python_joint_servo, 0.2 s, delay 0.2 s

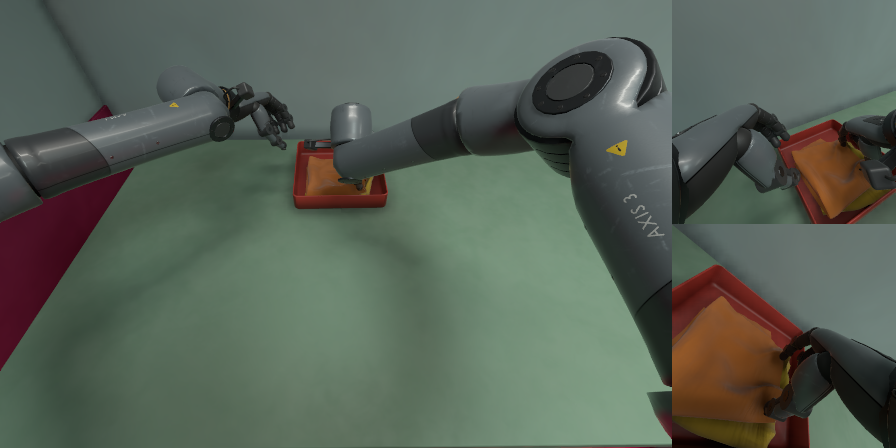R joints 102 25 -123 73 73 -51 94, 731 -65 44, 0 -15 -99, 97 -23 4, 44, tips 17 5 124, 27 87 125, 6 44 75, -13 40 67. L joints 69 60 -70 90 75 -31 55, 730 114 153, 6 -52 -85, -99 9 -13, 44, tips 17 -16 123, 26 -77 125, 6 -77 124, -15 -77 121. Torso joints 585. Base. Head 0 49. Camera 129 0 537, 66 0 -75, 0 -100 0
right.servo_j([1.779, 0.441, -2.154, 1.267, 1.270, -0.892, 1.647])
right.gripper.move(0.044)
right.move_thumb(0.017, 0.005, 0.124)
right.move_index(0.027, 0.087, 0.125)
right.move_middle(0.006, 0.044, 0.075)
right.move_ring(-0.013, 0.040, 0.067)
left.servo_j([1.212, 1.050, -1.225, 1.575, 1.315, -0.545, 0.956])
left.gripper.move(0.044)
left.move_thumb(0.017, -0.016, 0.123)
left.move_index(0.026, -0.077, 0.125)
left.move_middle(0.006, -0.077, 0.124)
left.move_ring(-0.015, -0.077, 0.121)
torso.move(0.585)
base.move(0.000, 0.000, 0.000)
head.move(-0.001, 0.849)

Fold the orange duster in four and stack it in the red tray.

right.servo_j([1.772, 0.438, -2.156, 1.264, 1.263, -0.890, 1.654])
right.gripper.move(0.043)
right.move_thumb(0.017, 0.006, 0.124)
left.gripper.move(0.045)
left.move_thumb(0.016, -0.016, 0.123)
